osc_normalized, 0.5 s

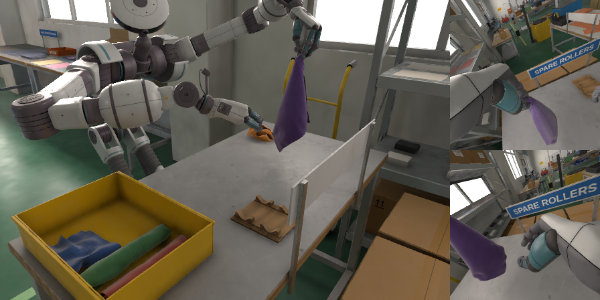R 799 -76 1080, 6 81 -58, 100 -8 -1, 28, tips 22 33 153, 30 82 154, 6 82 155. L 838 180 1283, -1 -17 -98, -100 -1 1, 0, tips 20 -50 153, 29 -65 156, 6 -57 152. Base. Camera 1386 -961 1465, -56 71 -42, 78 62 1

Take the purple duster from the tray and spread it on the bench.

[0.000, 0.000, 0.000, 0.000, 0.000, 0.000, 0.53, 0.000, 0.000, 0.000, 0.000, 0.000, 0.000, 0.000, 0.000, 0.000, 0.000, 0.000, 0.000, 0.000, 0.000, 0.000, 1.00, 0.000, 0.000, 0.000, 0.000, 0.000, 0.000, 0.000, 0.000, 0.000, 0.000, 0.000, 0.000]
